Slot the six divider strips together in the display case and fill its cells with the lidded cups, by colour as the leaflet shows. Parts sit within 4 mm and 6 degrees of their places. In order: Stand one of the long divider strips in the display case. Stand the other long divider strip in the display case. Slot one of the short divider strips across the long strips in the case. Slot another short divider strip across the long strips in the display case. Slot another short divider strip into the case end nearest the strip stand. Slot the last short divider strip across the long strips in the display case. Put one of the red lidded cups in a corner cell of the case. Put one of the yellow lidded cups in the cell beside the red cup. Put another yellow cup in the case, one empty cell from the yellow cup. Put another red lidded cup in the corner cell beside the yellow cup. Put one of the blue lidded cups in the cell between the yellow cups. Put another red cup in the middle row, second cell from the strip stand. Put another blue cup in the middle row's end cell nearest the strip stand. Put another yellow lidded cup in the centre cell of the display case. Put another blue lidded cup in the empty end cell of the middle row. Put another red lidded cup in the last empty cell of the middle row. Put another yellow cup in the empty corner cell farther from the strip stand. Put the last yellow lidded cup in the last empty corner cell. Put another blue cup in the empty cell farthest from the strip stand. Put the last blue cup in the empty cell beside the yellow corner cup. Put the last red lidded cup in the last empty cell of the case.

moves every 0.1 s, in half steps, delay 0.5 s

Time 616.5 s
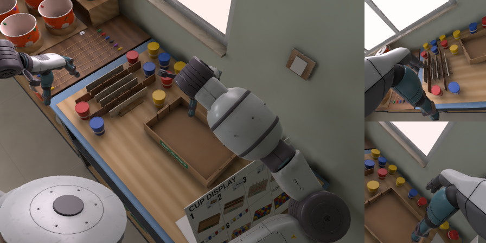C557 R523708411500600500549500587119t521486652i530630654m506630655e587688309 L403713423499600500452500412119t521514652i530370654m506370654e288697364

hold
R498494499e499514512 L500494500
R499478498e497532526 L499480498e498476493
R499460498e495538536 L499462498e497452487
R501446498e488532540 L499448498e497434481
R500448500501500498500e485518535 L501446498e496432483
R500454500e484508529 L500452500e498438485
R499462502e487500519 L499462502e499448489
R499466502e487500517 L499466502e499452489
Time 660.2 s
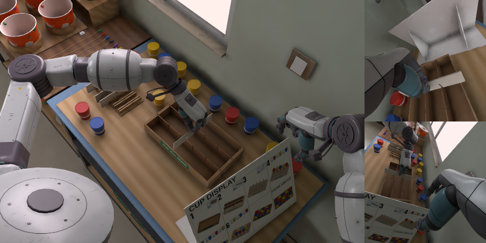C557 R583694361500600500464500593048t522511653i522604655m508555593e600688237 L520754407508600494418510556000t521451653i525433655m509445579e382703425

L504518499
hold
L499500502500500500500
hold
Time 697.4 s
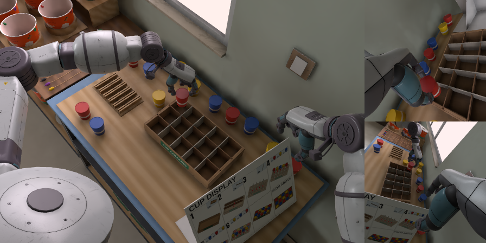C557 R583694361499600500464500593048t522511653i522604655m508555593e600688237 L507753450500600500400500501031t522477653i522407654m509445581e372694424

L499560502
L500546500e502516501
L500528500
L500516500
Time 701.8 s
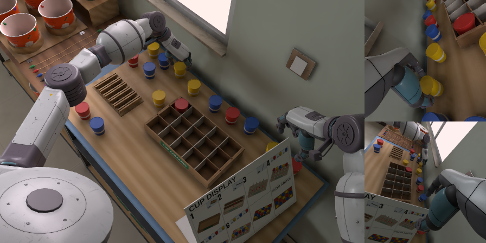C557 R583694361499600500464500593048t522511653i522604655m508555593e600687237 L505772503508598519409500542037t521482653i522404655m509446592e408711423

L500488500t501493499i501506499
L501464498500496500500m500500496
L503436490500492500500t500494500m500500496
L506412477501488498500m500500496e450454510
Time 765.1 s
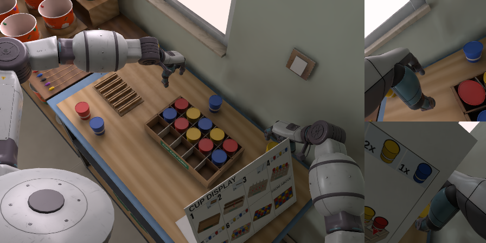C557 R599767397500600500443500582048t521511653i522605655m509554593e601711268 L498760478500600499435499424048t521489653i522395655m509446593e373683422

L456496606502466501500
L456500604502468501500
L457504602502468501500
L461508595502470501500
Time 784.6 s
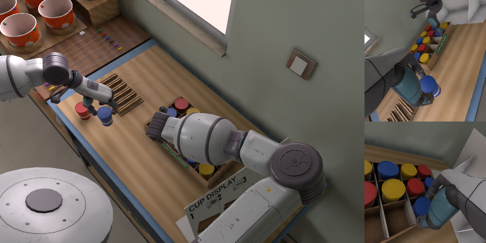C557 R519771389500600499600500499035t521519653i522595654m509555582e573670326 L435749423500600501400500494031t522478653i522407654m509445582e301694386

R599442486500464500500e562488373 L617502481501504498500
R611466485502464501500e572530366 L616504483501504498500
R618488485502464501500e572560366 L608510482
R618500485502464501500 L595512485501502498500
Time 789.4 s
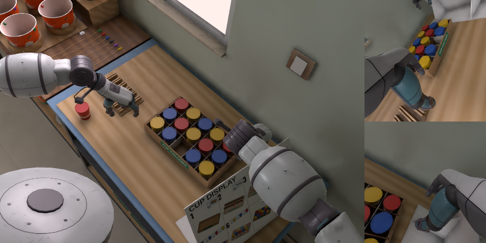C557 R568746383499600499579501561047t521511653i522604654m509554593e598673264 L447761430501600501400501503047t522489653i522396654m509446593e314693398

L407514534
L434524524
L461528515
L484520506
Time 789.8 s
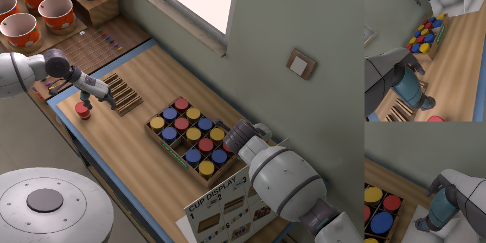C557 R568746383499600499579501561047t521511653i522604654m509554593e598673264 L424761437501600501400500504047t522489653i522396654m509446593e300698386

L495508503
hold
hold
L502516499502500501500t500497500i500504500
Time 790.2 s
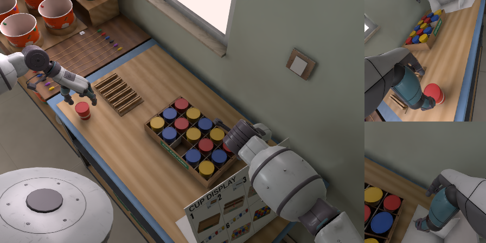C557 R567746383499600499579501561047t521511653i522604654m509554593e598673264 L405763444501600500400501505047t522489653i522396654m509446593e293700377

L502530499t500495500i500505500
L502532499i500505500
L500522500t500496500i500505500
L500512500t500496500i500505500
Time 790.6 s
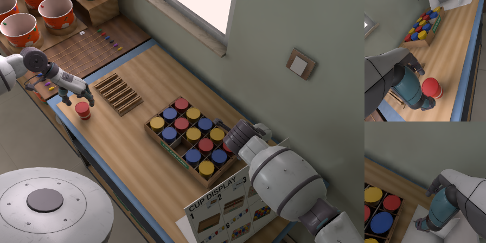C557 R568746383499600499579501561047t521511653i522604654m509554593e598673264 L403766445500600500400500505047t522489653i522396654m509446593e293701377

Lt500496500i500505500
Lt500496500i500505500
Lt499496500i500504500
Lt500498500i500502500
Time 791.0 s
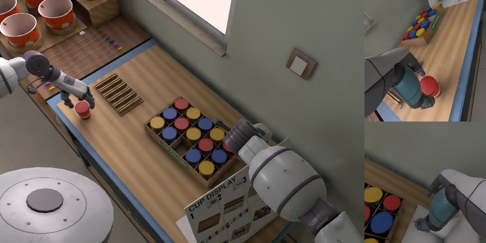C557 R568746383499600499579501561047t521511653i522604654m509554593e598673264 L403771444500600500400500505040t522484653i522401654m509446593e293701377

L500486500t501495499i501505499m500500497
L502462499m500501496
L512432495t501494499i501506499m500500496
L528408489m500500496
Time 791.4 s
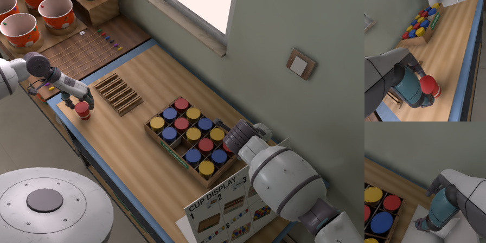C557 R568746383499600499579501561047t521511653i522604654m509554593e598673264 L403772444500600500400500505034t521481653i521406655m509446593e293701377

L551406478t500494500i500505500m500500496
Re500502500 L576422468m500500496e525476531
L595450461498498499500e535472540
L606474457m500500497
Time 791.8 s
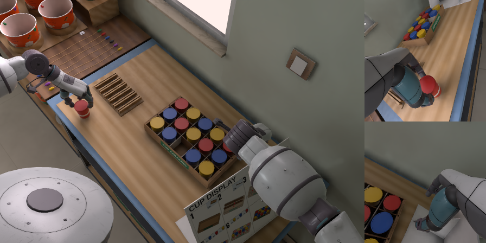C557 R567746383499600499579501561047t521511653i522604654m509554593e598673264 L403767444500600501400500505033t522480653i522407654m509446589e293701377

L609492454
L610498452500500500500m500499498
L610500452e558474554
L611500452e566468556
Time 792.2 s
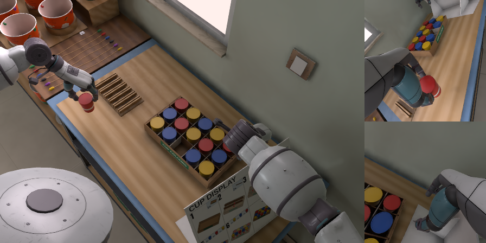C557 R567746383500600499580501561047t521511653i522604654m509554593e598673264 L415750439500600501400500505032t522479653i522407655m509446584e295698380

L611500454501498498500
L611500454t500494499i501507499m500500499
L609500454e583476555
L611500454e592468553
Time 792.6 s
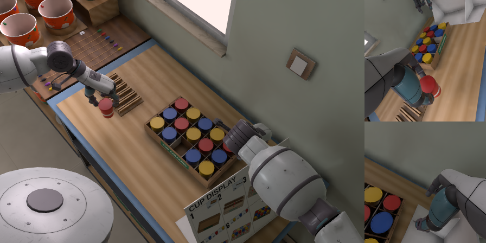C557 R567746383500600499579501561047t521511653i522604654m509554593e598673264 L436748430499600500400499504032t522479653i522408655m509445582e305694390

L611502452e597468550
L611502452501498498500e600476546
L611500454e605474542
L609502454e610474537
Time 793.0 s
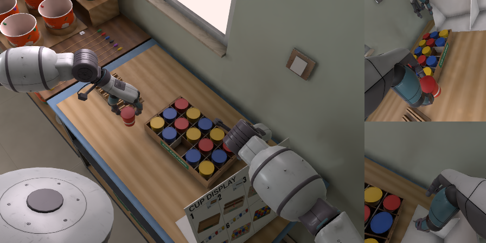C557 R568746383500600499580501561047t521511653i522604654m509554593e598673264 L459748421499600500400499503031t522479653i522408654m509445581e320688402

L604504457e605478531
L597510461e599484526
L576516468
L551526478
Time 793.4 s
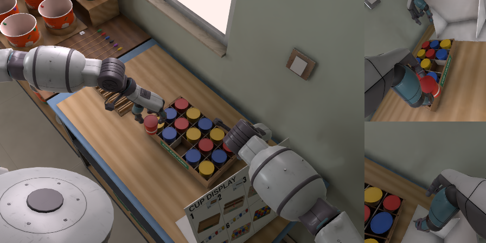C557 R568746383500600499580501561047t521511653i522604654m509554593e598673264 L481748411499600500400499502031t522478653i522408654m509445580e340682413

L527522491
L509514498
hold
hold
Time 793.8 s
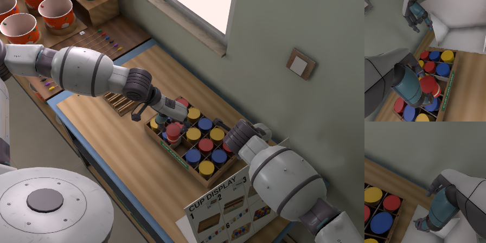C557 R568746383500600499579501561047t521511653i522604654m509554593e598673264 L501749403499600500400499502031t522478653i522408654m509445580e361677419

hold
L504522501
L506546500
L504568499e519528507
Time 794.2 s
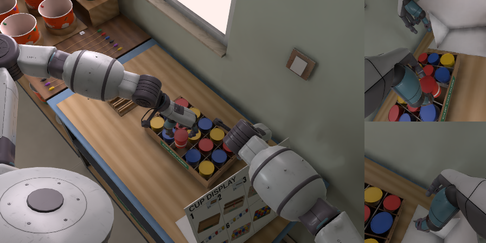C557 R567746383499600499579501561047t521511653i522604654m509554593e598673264 L506753401500600500400500502031t522478653i522408654m509445580e370678421

L502570501e515528506
L500560500
L498546499
L499524502
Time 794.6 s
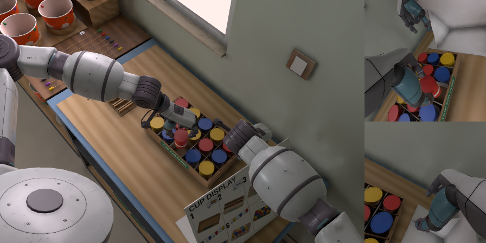C557 R567746383499600499579501561047t521511653i522604654m509554593e598673264 L507756401500600500400500502031t522478653i522408654m509445580e370679421

L499518502
L500508500
hold
hold
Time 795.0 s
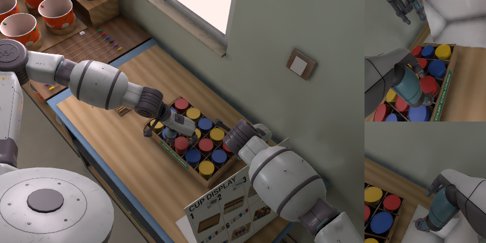C557 R568746383499600499579501561047t521511653i522604654m509554593e598674264 L507768401500600500400500502031t522478653i522408654m509445580e372685423

Lt502494500
hold
Lt501497500i500503500
L500500500t499500500i500501500
L500498500t499501500i500499500
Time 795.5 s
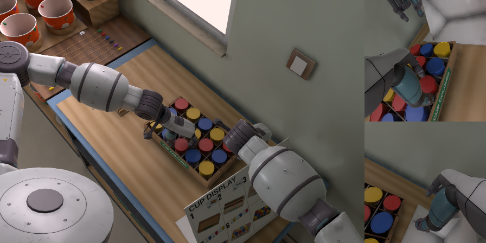C557 R567746383499600499579501561047t521511653i522604654m509554593e598673264 L507771401500600500400500502031t522478653i522409654m509445580e372687423

hold
Lt500501500i500499500
Lt500501500i500499500
L500486500t500505500i500495500m500500501
L500462500t500508500i500490500m500501506e499476496
L497432503t501508500i500490500m500501509e487462493
L494406509t501504500i500494500m500500508e482454489
L481402524m500500506e471458486
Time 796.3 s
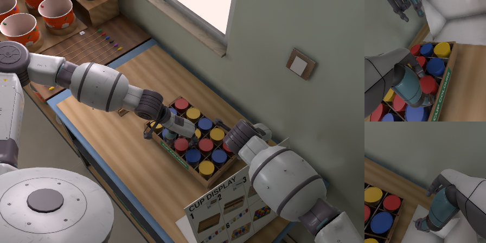C557 R568746383499600499579501561047t521511653i522604654m509554593e598673264 L507771401500600500400500502034t521480653i522406654m509445580e372687423

L470404544
L454426565
L442452580
L436476589m500499501e434510485
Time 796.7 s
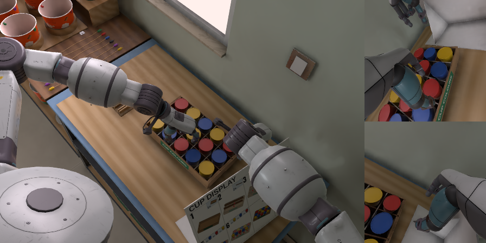C557 R568746383499600499579501561047t521511653i522604654m509554593e598673264 L507762401500600500400500502046t521488653i522396655m509446588e371683422

L435492593
L435496593
L433504592e452526487
L436504589e460516488
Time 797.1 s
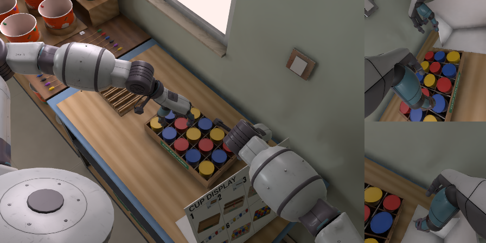C557 R568746383499600499579501561047t521511653i522604654m509554593e598673264 L500745411500600500400500502047t522489653i522395655m509446592e363677419

L442508582
L452510566
L465520549
L480516528
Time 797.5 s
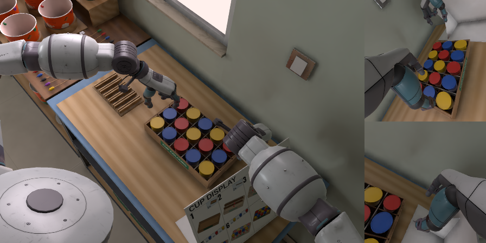C557 R568746383499600499579501561047t521511653i522604654m509554593e598673264 L487743429500600500400500502048t522489653i522395655m509445593e350681417

L493510513
hold
hold
hold
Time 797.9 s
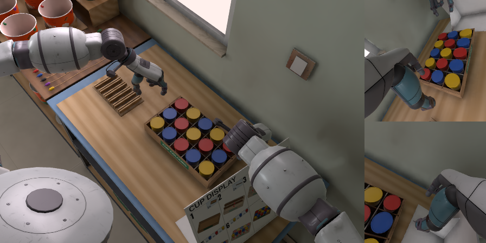C557 R567746383499600499579501561047t521511653i522604654m509554593e598673264 L476744444500600500400500502048t522489653i522395655m509445593e343685414

hold
hold
hold
hold
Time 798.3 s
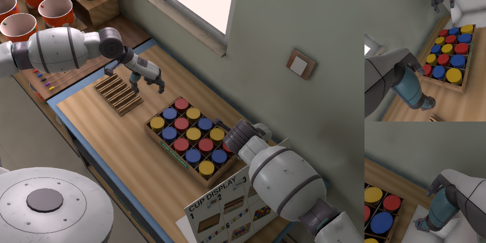C557 R568746383499600499579501561047t521511653i522604654m509554593e598673264 L474746447500600500400500502048t522489653i522395655m509445593e341687414

hold
hold
hold
hold
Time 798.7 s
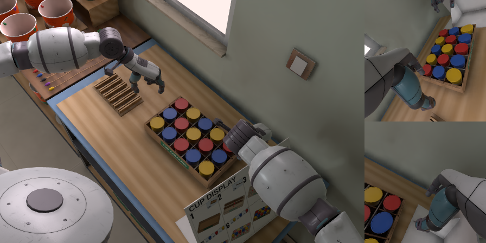C557 R568746383499600499579501561047t521511653i522604654m509554593e598673264 L474746447500600500400500502048t522489653i522395655m509445593e341687414

hold
hold
hold
hold
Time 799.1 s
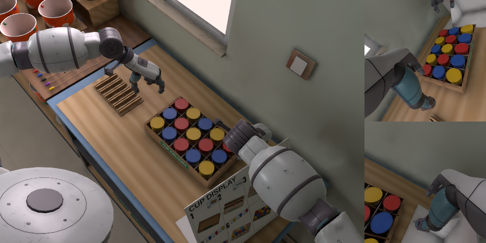C557 R568746383499600499579501561047t521511653i522604654m509554593e598673264 L474746447500600500400500502048t522489653i522395655m509445593e341687414

done
